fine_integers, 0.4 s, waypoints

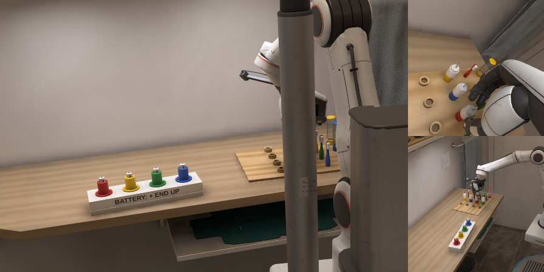R 672 18 83, -1 0 -100, 71 -70 -1, 35, tips 21 38 177, 33 94 178, 9 95 178, -14 57 94, -31 56 84. Camera -914 320 639, 95 -2 -31, -4 -100 -8
67230,1804,8312,-28948,-12123,178,3519,2103,3806,17697,3342,9441,17803,871,9468,17798,-1421,5737,9365,-3068,5560,8446

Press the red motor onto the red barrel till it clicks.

67175,1826,6332,-28953,-12116,140,1977,2115,4738,17699,3344,8669,17809,869,8694,17803,-1430,5741,9380,-3034,5561,8449
